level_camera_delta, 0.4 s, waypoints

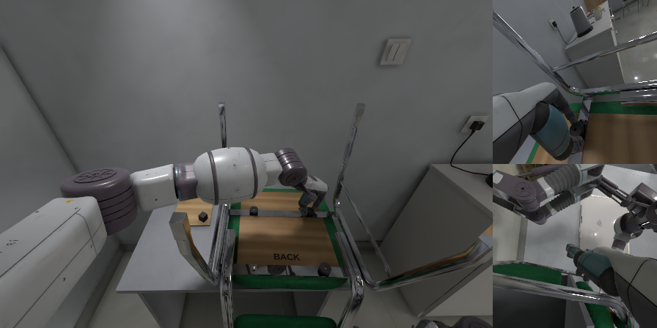R 320 704 214, -69 37 62, -72 -33 -61, 0, tips 83 118 98, 33 101 130, 7 105 137. L 227 562 510, 1 100 0, -84 0 -54, 13, tips 21 -34 152, 24 -80 154, 9 -56 87. Base. Head 0 35. Camera 1400, 0 58 81, 100 0 0

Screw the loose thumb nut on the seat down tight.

R499500500500500501500t501500500i500500500m500500500 L500499500500500500487t498481497i505518495m500500498 B499500500
